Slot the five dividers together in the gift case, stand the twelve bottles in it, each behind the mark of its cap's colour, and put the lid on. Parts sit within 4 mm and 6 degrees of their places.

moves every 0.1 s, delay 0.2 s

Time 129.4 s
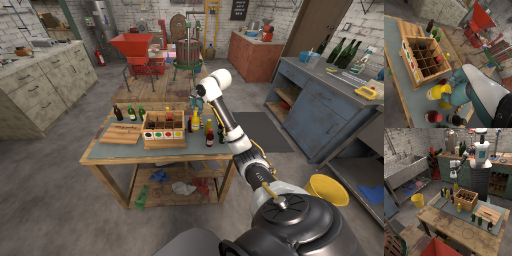C542 R507602393500600500437500577009t515529624i515562625m506545563r490542556l478541551e553606319 E465540

R455484503500488500500
R461494502
R471500501
R484502500
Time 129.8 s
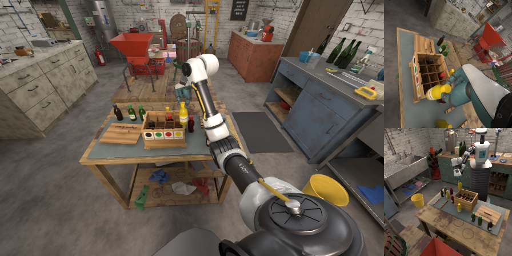C542 R491593395500600499423500564009t515529624i515562625m507545563r490543556l478542551e531599326 E465540

R493501500
R498500499
hold
R499498498
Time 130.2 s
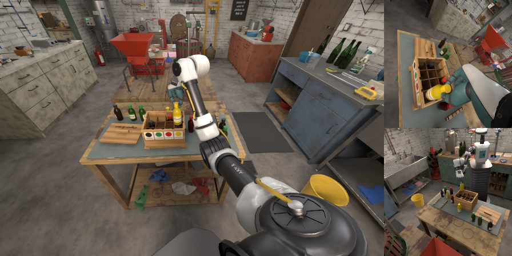C542 R485595396500600500423500563009t515529624i515562625m507545563r490543556l478542551e523598326 E465540

hold
hold
hold
R501503498501499500500
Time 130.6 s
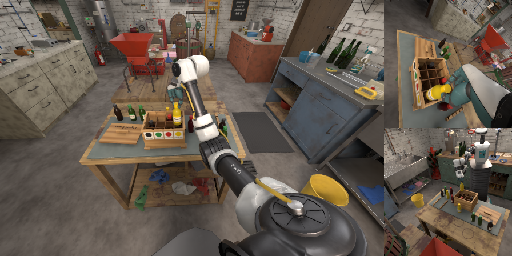C542 R485595396500600500423500563009t515529624i515562625m507545563r490543556l478542551e523598326 E465540

R501510498
R502519498
R502525498
R501526497
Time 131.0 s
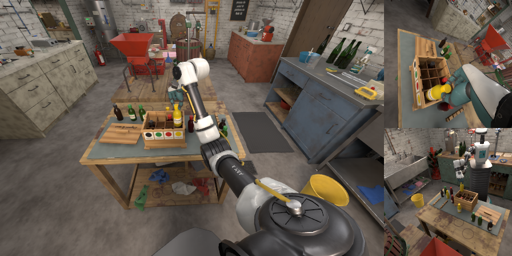C542 R485597396500600500422500563009t515529624i515562625m507545563r490543556l478542551e524600325 E465540

R500524498
R500525498
R500530498
R499535499499500499500
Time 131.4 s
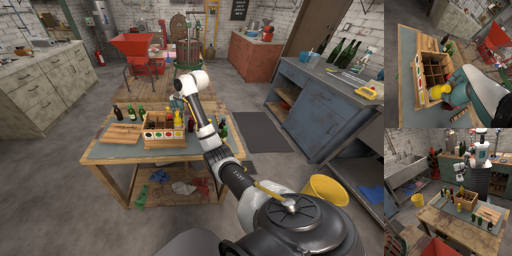C542 R485609396500600500422500563009t515529624i515562625m507545563r490543556l478542551e527606321 E465540

R498537500
R496532501498500498500
R496526501498500497500
R497517500
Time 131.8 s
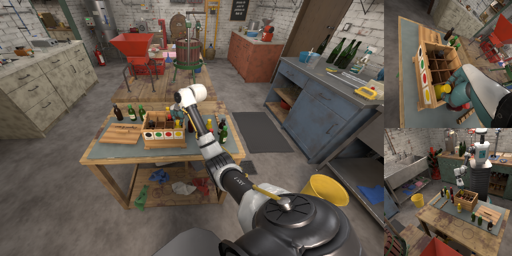C542 R485624396501600499422501563009t515529624i515562625m507545563r490543556l478542551e528611317 E465540

R499510499
R500504499
hold
hold
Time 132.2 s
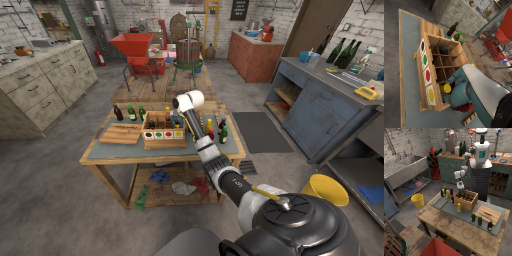C542 R484631396503600497422504563009t515529624i515562625m507545563r490543556l478542551e526613315 E465540

hold
R500499499500500500500t501513496i502488496
Rt500504499i501496499
Rt500499500i500501500
Rt500497500i500503500
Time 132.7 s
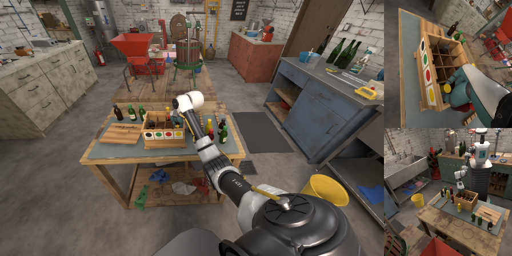C542 R484632397504600497422505563009t515529624i515562625m507545563r490543556l478542551e526613315 E465540

R500498498t500496500i500503500
hold
Rt499496500
Rt499496500
